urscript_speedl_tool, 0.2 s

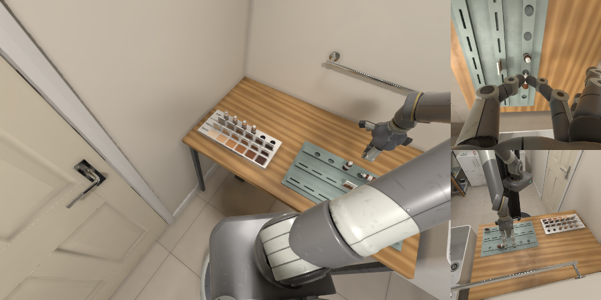R 583 703 446, 5 100 6, 56 -8 82, 0, tips 0 -14 176, 30 117 163, 0 9 178, -30 118 163. Base. Camera 894, 0 84 55, 100 0 0

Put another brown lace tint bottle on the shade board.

speedl(in_tool([-0.150, 0.035, -0.001, 0.06, -0.30, -0.02]), a=5)
rq_move(214)
set_thumb([0.000, -0.022, 0.000])
set_index([0.000, 0.013, -0.013])
set_middle([0.000, 0.027, -0.001])
set_ring([0.000, 0.015, -0.014])
set_base([0.000, 0.000, 0.00])
